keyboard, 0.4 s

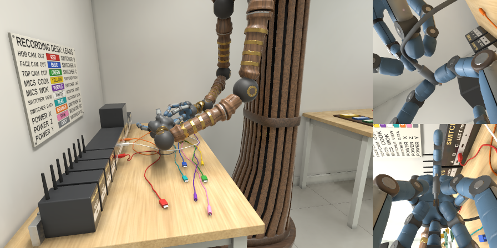R -101 263 1157, -77 11 -63, 51 71 -49, 31, tips 0 -26 179, 25 0 179, 0 25 179, -25 0 179. L -146 271 1141, -17 -7 98, 12 99 9, 7, tips 0 13 162, 128 0 172, 0 -13 161, -116 0 177. Base. Camera 436, -1 25 97, 100 3 0

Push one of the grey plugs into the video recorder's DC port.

R> a16 f3 s14 L> d1 s1 x7
